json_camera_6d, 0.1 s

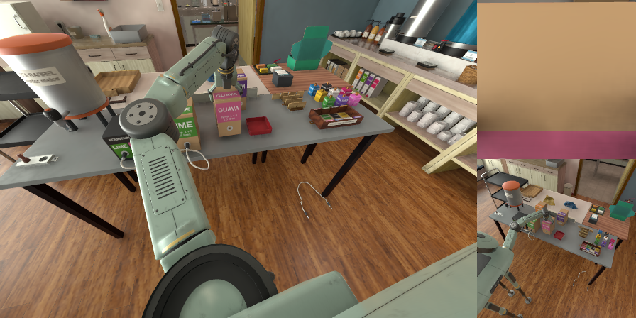R -59 -278 726, -7 36 93, 98 -16 14, 110. Base. Camera 1326, 0 -67 -74
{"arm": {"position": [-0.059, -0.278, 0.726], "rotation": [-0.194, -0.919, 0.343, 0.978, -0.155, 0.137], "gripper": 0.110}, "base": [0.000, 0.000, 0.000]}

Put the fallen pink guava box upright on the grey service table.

{"arm": {"position": [-0.061, -0.294, 0.732], "rotation": [-0.194, -0.922, 0.334, 0.978, -0.156, 0.135], "gripper": 0.101}, "base": [0.000, 0.000, 0.000]}
